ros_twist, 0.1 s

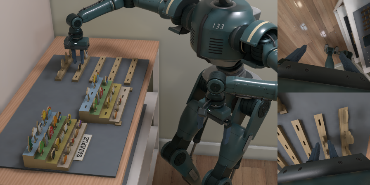R 374 -587 74, 0 0 -100, 67 -74 -1, 26. L 369 282 130, 0 0 -100, 0 -100 0, 110. Base. Camera 1393 1149 1129, -53 -66 -53, -77 64 -2

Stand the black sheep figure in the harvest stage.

right_twist: {linear: {x: -0.002, y: 0.003, z: -0.056}, angular: {x: 0.00, y: 0.00, z: 0.00}}
right_gripper: {position: 0.026}
left_twist: {linear: {x: 0.000, y: 0.000, z: 0.000}, angular: {x: 0.00, y: 0.00, z: 0.00}}
left_gripper: {position: 0.110}
cmd_vel: {linear: {x: 0.000, y: 0.000}, angular: {z: 0.00}}
